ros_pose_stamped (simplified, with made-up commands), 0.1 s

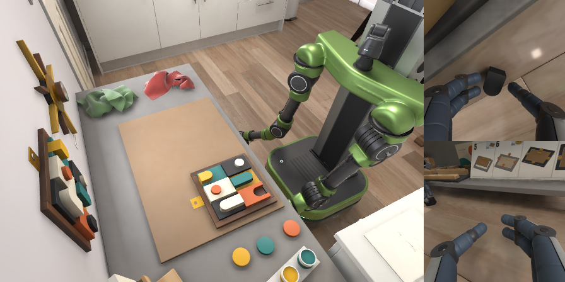R 378 -324 90, 86 40 -31, 42 -91 0, 22, tips 0 -20 145, 12 19 146, -12 19 146. L 489 72 44, 5 1 -100, -63 -78 -4, 41, tips 0 30 146, 12 -29 146, -12 -28 146. Base. Camera 913 559 1542, -27 -60 -76, -91 42 -1
right_pose: {position: {x: 0.3777, y: -0.3238, z: 0.0905}, orientation: {x: -0.790, y: -0.174, z: -0.574, w: 0.126}}
right_gripper: {position: 0.0219}
right_thumb: {thumb_x: 0.0000, thumb_y: -0.0202, thumb_z: 0.1454}
right_index: {index_x: 0.0115, index_y: 0.0187, index_z: 0.1463}
right_middle: {middle_x: -0.0115, middle_y: 0.0189, middle_z: 0.1463}
left_pose: {position: {x: 0.4885, y: 0.0720, z: 0.0439}, orientation: {x: -0.943, y: 0.333, z: -0.021, w: 0.016}}
left_gripper: {position: 0.0410}
left_thumb: {thumb_x: 0.0000, thumb_y: 0.0298, thumb_z: 0.1457}
left_index: {index_x: 0.0115, index_y: -0.0286, index_z: 0.1464}
left_middle: {middle_x: -0.0115, middle_y: -0.0280, middle_z: 0.1461}
base: {forward: 0.0000, left: 0.0000, turn_left: 0.000}

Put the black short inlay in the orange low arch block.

right_pose: {position: {x: 0.3777, y: -0.3238, z: 0.0906}, orientation: {x: -0.790, y: -0.173, z: -0.574, w: 0.126}}
right_thumb: {thumb_x: 0.0000, thumb_y: -0.0204, thumb_z: 0.1455}
right_index: {index_x: 0.0115, index_y: 0.0190, index_z: 0.1464}
right_middle: {middle_x: -0.0115, middle_y: 0.0188, middle_z: 0.1462}
left_pose: {position: {x: 0.4887, y: 0.0719, z: 0.0353}, orientation: {x: -0.943, y: 0.333, z: -0.023, w: 0.016}}
left_gripper: {position: 0.0407}
left_thumb: {thumb_x: 0.0000, thumb_y: 0.0297, thumb_z: 0.1458}
left_index: {index_x: 0.0115, index_y: -0.0281, index_z: 0.1463}
left_middle: {middle_x: -0.0115, middle_y: -0.0276, middle_z: 0.1461}
